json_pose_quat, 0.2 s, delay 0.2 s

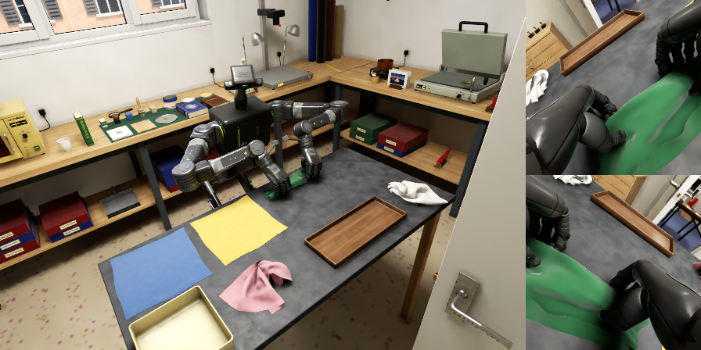R 474 -77 20, -2 17 -98, 99 14 0, 30, tips 15 18 124, 22 63 127, 4 64 126, -13 56 122, -28 56 109. L 471 64 21, -3 -17 -99, -99 13 0, 21, tips 16 -24 125, 20 -61 126, 4 -60 126, -13 -52 122, -27 -54 110. Base. Camera 1363 -757 823, -71 46 -54, 58 81 -8
{"right": {"position": [0.474, -0.077, 0.020], "rotation": [0.065, -0.652, -0.753, -0.059], "gripper": 0.030, "thumb": [0.015, 0.018, 0.124], "index": [0.022, 0.063, 0.127], "middle": [0.004, 0.064, 0.126], "ring": [-0.013, 0.056, 0.122], "little": [-0.028, 0.056, 0.109]}, "left": {"position": [0.471, 0.064, 0.021], "rotation": [0.065, 0.658, -0.748, 0.055], "gripper": 0.021, "thumb": [0.016, -0.024, 0.125], "index": [0.020, -0.061, 0.126], "middle": [0.004, -0.060, 0.126], "ring": [-0.013, -0.052, 0.122], "little": [-0.027, -0.054, 0.110]}, "base": [0.000, 0.000, 0.000]}

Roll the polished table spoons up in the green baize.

{"right": {"position": [0.474, -0.077, 0.023], "rotation": [0.066, -0.652, -0.753, -0.059], "gripper": 0.015, "thumb": [0.016, 0.043, 0.119], "index": [0.021, 0.047, 0.121], "middle": [0.005, 0.055, 0.123], "ring": [-0.013, 0.053, 0.121]}, "left": {"position": [0.471, 0.063, 0.023], "rotation": [0.064, 0.656, -0.750, 0.055], "gripper": 0.006, "thumb": [0.017, -0.051, 0.117], "index": [0.020, -0.047, 0.121], "middle": [0.004, -0.050, 0.122], "ring": [-0.013, -0.051, 0.122], "little": [-0.027, -0.053, 0.110]}}
